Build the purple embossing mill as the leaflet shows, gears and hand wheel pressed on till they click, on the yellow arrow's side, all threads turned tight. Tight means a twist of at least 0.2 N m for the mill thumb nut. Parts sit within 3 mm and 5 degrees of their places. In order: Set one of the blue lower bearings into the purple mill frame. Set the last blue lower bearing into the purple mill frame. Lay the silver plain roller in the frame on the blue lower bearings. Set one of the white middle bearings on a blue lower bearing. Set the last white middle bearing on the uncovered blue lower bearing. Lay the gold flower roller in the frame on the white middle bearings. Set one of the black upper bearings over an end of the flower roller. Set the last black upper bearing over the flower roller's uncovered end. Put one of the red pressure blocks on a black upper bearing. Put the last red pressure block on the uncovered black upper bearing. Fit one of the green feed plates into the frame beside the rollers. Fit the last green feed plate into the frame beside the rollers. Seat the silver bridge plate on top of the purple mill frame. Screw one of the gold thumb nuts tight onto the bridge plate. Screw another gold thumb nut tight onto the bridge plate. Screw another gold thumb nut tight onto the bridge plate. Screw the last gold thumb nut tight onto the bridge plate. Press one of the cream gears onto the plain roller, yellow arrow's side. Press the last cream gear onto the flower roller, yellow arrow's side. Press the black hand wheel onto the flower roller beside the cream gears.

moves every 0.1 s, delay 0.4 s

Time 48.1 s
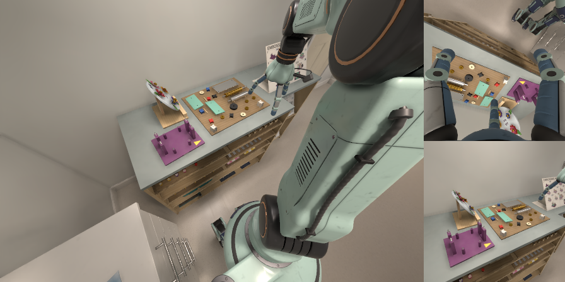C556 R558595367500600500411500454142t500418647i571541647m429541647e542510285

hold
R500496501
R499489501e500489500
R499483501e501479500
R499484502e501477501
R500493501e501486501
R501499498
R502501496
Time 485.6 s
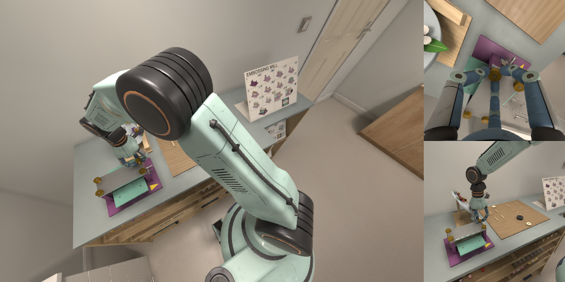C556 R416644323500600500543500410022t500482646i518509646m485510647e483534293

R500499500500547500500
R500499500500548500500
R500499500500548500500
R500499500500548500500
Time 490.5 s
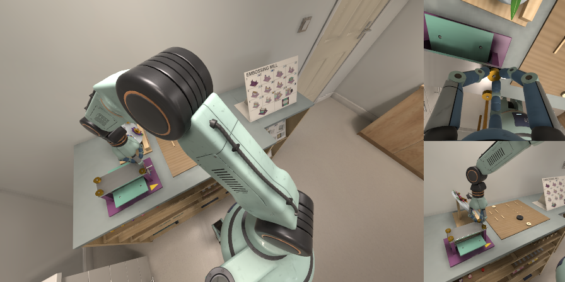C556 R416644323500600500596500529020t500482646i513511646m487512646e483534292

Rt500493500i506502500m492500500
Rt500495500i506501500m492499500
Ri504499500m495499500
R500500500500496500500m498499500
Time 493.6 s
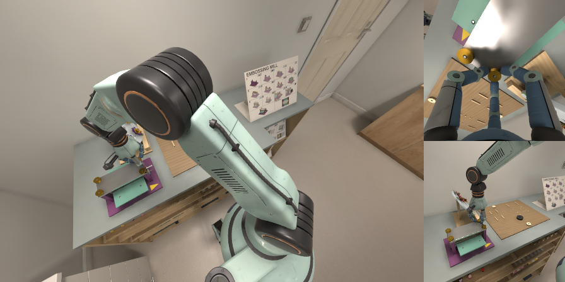C556 R416644323501600500434501575025t500480646i519511646m483510646e483534293

R500501500500525500500i491495496m509493495
R500500500500524500500m507493496
R499500500500524500500m507491496
R499500500500524500500t500508497i488498495m508492495
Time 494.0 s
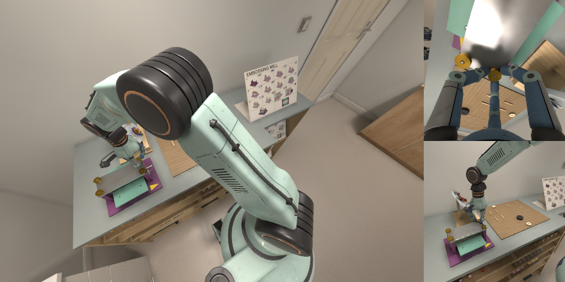C556 R416644323501600500454500589023t500481646i518510646m484510647e483534293

R499500500500524500500t500509497i486498495m508491495
R499500501500524500500t500510496m509490494
R500500501500525500500i486500495m509489494
R500500501500525500500i486503495m509487493
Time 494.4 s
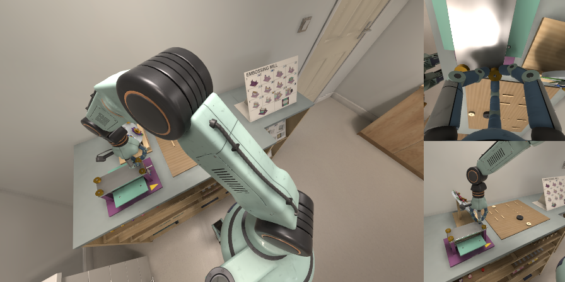C556 R417644323501600500490501599020t500482646i519507646m487509646e483535293

R500500500500525500500i485505495m508486493
R501500501500525500500i485506495m507484493
R501500501501524500500i484508496m505482494
R500500500501525500500
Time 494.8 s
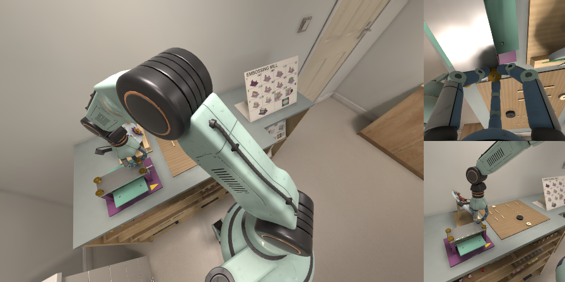C556 R416644323501600499526501596019t500483646i518503645m487512646e483535293

R499500500500525500500i488500495m503482494
R500500500500525500500
R500500500500525500500i497493497
R499500500500525500500i496492497
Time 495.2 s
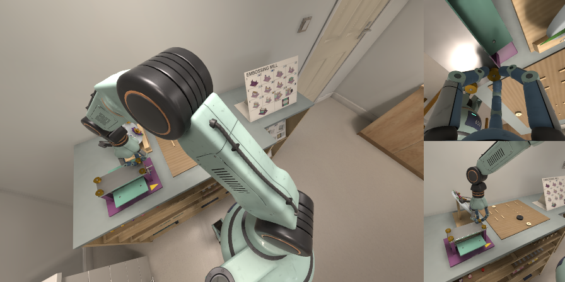C556 R417644323501600499560500580020t500481646i516509645m490513645e483534293

R499500500500524500500
R498500500500525500500
R498501501500525500500
R499501501500525500500t500512494i491494495m508492495
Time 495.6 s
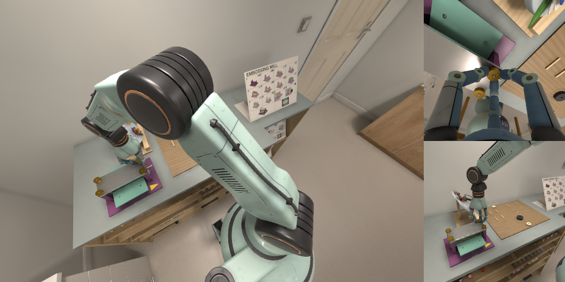C556 R417644323500600499585500553019t500481646i512512645m486508645e483534293

R500500502500525500500t500511495m509496496
R500501502500523500500
R500501502500514500500
Ri489497496m510492494
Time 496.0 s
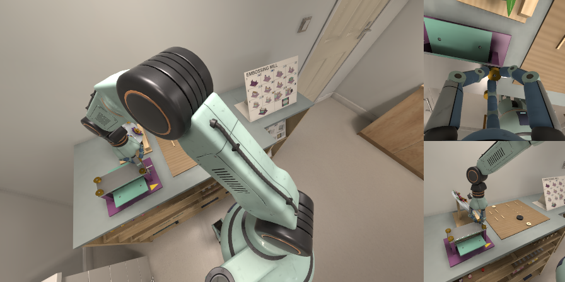C556 R416644323500600499598500518020t500482646i516510645m484503645e483534293

hold
hold
Rt500505497i494499498m506495497
Rt500499500i500500499m501500500
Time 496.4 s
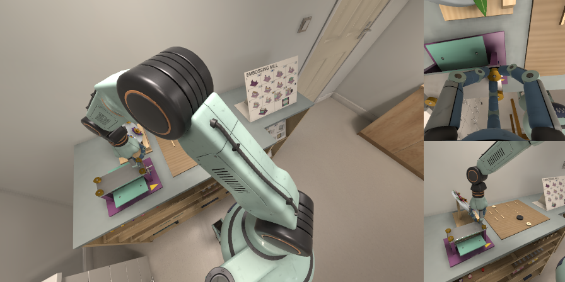C556 R416644323500600499599500489020t500482646i517507645m484506646e483534293

Rt500498500i502501500m498501500
Rt500496500i504502500m497502500
Rt500493500i507505501m493504500
Rt500493500i504505501m493506500
hold
Ri501503501m497504501
hold
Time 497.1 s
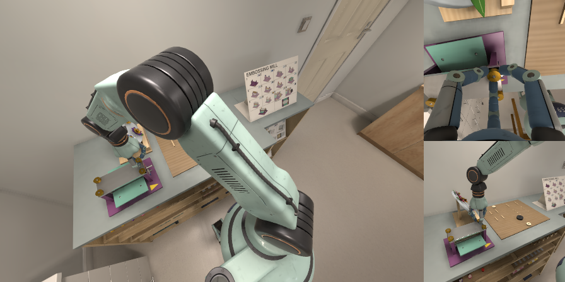C556 R416644323500600499599500487025t500479646i519507645m482508646e483534293

Rm499502501
hold
hold
R501489501
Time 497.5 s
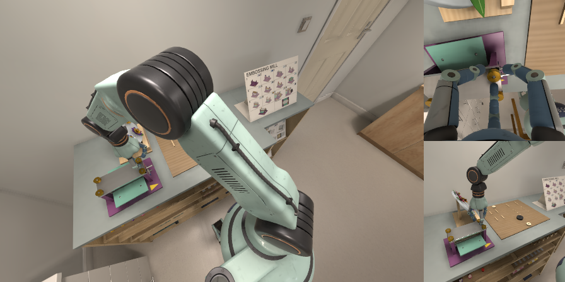C556 R416644323500600499599500487039t500473646i524513646m476514646e483534293

R502479505501500501500
R505480520501500505500m501499500
R509485537500499509500
R512490549500499512500
R514493554501499514500
R514495555502499514500
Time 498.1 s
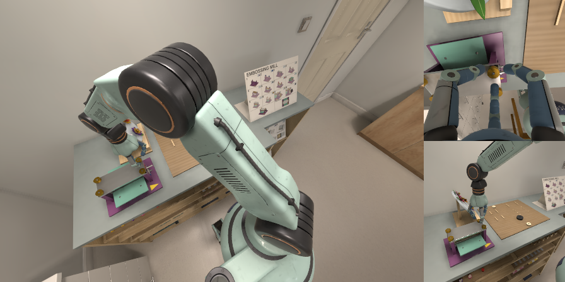C556 R417639324499600500599501487040t500473646i524513647m475515647e486532292

R513497554502498514500
R513501554502498514500
R513505554501499514500
R513508554501499514500
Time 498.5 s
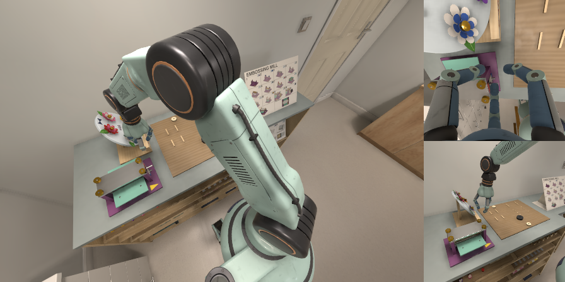C556 R421634343482598500598518488039t500472646i524513647m476514647e494529299

R513512554502499514500
R513515553502499513500
R513518552502499513500
R513520551502499514500
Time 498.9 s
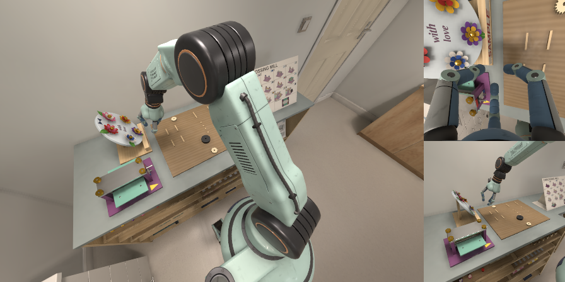C556 R427634367462593501592538491039t500472646i524513647m476514647e500532310

R512521549502499514500
R510523542502499511500
R508526534502500509500
R504525519501500506500
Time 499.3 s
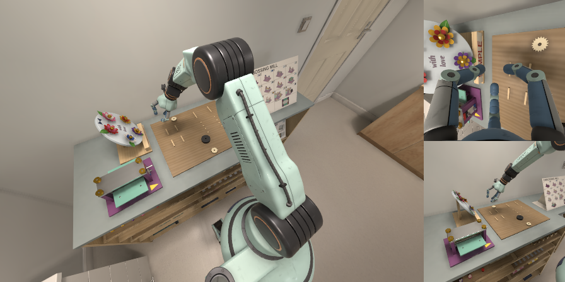C556 R431639388447585502584553493039t500472646i524514647m476514647e505543325

R500521506
R499511500
hold
hold
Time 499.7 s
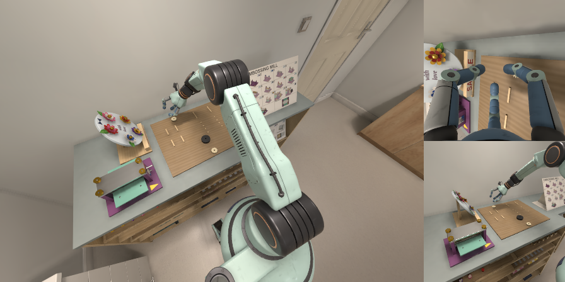C556 R436650409431573503573569496039t500472646i524514647m476514647e509560338

hold
Rt500504502i504502500m496502500
hold
Rt500504501i504503500m496502500
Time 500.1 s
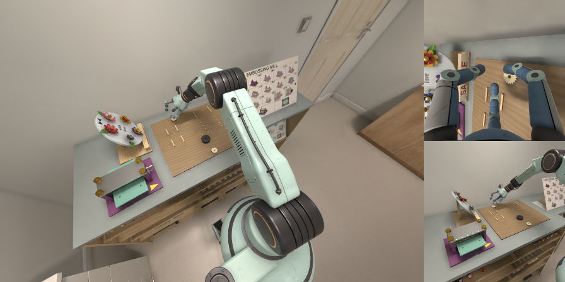C556 R437656411430571504571570496039t500472646i524514647m476514647e509565340

Rt500507499i504503500m496502500
Ri504502500m496502500
Rt500505499
hold
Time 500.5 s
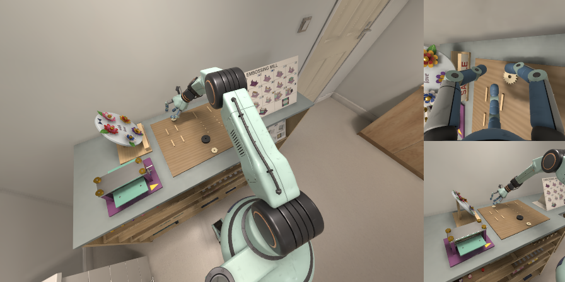C556 R437656411430571504571570496042t500476648i527515647m473516647e509565340

hold
hold
R500508499
R500516498500499500500
R500519498
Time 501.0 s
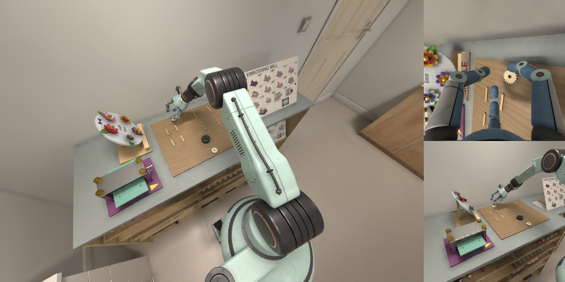C556 R437656411430571504571570496043t500483647i531517647m469518647e509565340

R500517499
R500514500
R500512500
R500508500
